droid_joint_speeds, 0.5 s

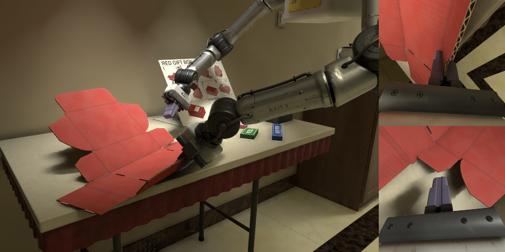R joints 41 29 -79 84 44 -23 -59, 533 -42 91, 44 62 -65, 69 23 69, 0. L joints 22 44 -49 79 66 -31 -115, 528 294 43, 49 -41 -77, -59 49 -64, 3. Torso joints 474. Base. Camera 621 1006 338, -15 -95 -27, -99 15 1

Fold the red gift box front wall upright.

[-0.29, 0.00, 0.37, 0.15, -0.13, -0.17, 0.53, 1.00, 0.16, -0.06, -0.11, 0.00, -0.28, -0.47, 0.30, 1.00, 0.000, 0.000, 0.000, 0.000]
